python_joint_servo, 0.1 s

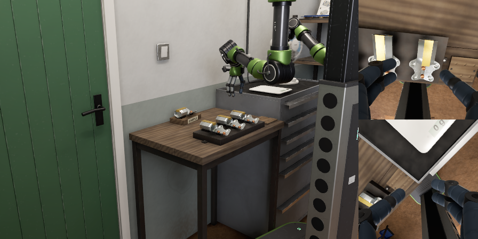R joints 7 -7 133 37 -103 131, 409 -197 285, 0 0 -100, -52 -85 0, 39, tips 0 -29 145, 12 28 146, -12 28 146. L joints -5 -9 117 38 -93 115, 414 124 187, 0 0 -100, 21 -98 0, 65, tips 0 42 145, 12 -41 147, -12 -41 147. Torso joints 825. Base. Camera -891 1354 558, 80 -53 -28, -56 -83 -2
right.servo_j([0.126, -0.121, 2.313, 0.648, -1.803, 2.279])
right.gripper.move(0.039)
right.move_thumb(0.000, -0.029, 0.145)
right.move_index(0.012, 0.028, 0.146)
right.move_middle(-0.012, 0.028, 0.146)
left.servo_j([-0.085, -0.150, 2.035, 0.663, -1.625, 1.998])
left.gripper.move(0.065)
left.move_thumb(0.000, 0.042, 0.145)
left.move_index(0.012, -0.041, 0.147)
left.move_middle(-0.012, -0.041, 0.147)
torso.move(0.825)
base.move(0.000, 0.000, 0.000)

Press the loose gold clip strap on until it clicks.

finish()
